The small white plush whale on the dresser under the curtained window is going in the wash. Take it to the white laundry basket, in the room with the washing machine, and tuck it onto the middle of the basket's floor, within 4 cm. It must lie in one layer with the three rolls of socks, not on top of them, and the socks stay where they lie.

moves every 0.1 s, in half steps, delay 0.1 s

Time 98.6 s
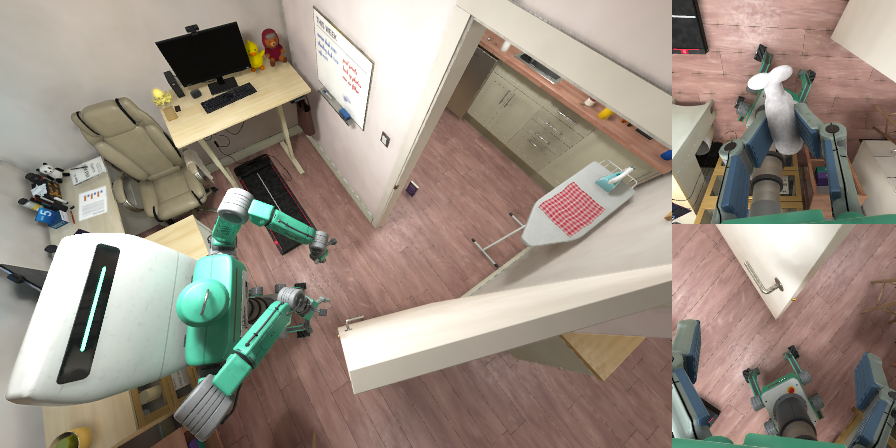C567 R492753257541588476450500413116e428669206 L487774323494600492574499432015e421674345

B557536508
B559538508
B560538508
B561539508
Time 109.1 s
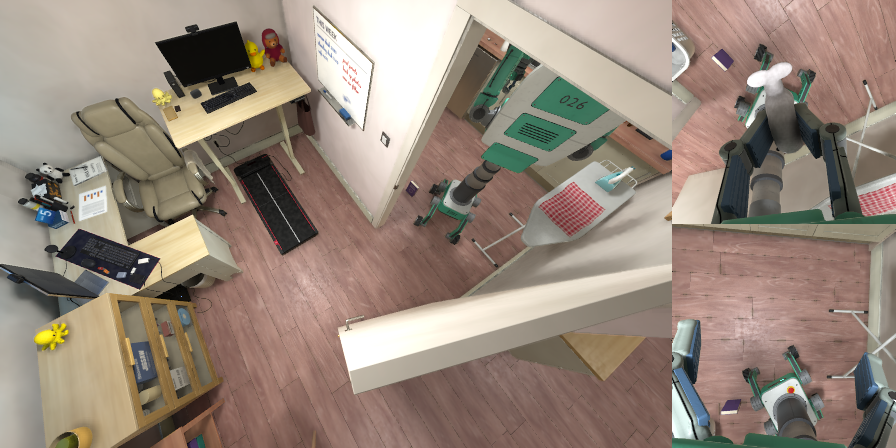C567 R863753592544588517538499408116e866669511 L808775628502599490599499517015e751674589

B513501504
hold
hold
hold
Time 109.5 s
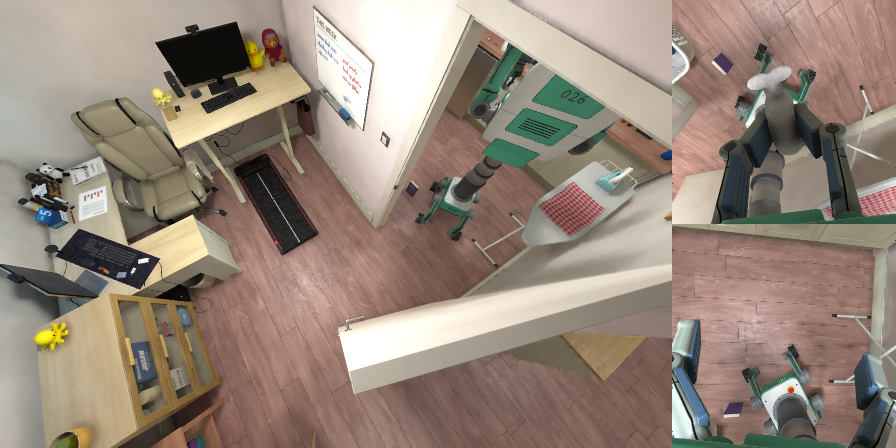C567 R864753597544588518539499408116e868669514 L809774632503599490598499518015e752674591

hold
hold
hold
hold
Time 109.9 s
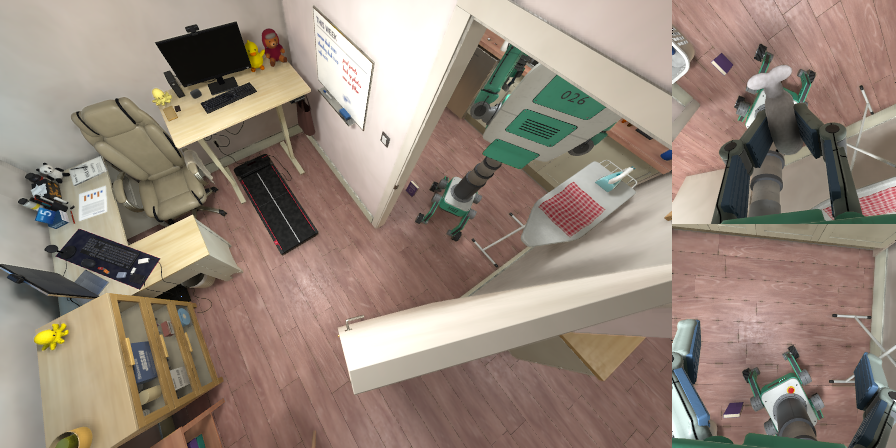C567 R864753596544588518539499408116e868669514 L809774632502599490598499518015e752674592

hold
B505500505
B513501514
B523502523
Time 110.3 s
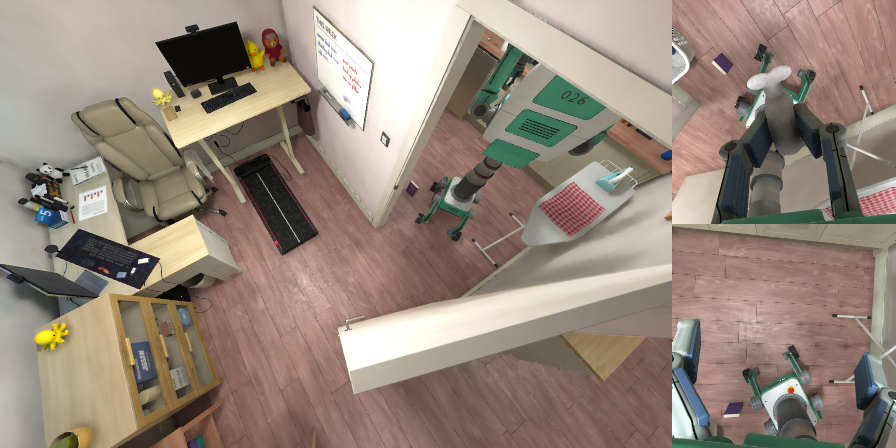C567 R864753597544588519540500408116e869669518 L808774633503600491598499519015e752674593

B532503531
B541505540
B548506548
B554507555
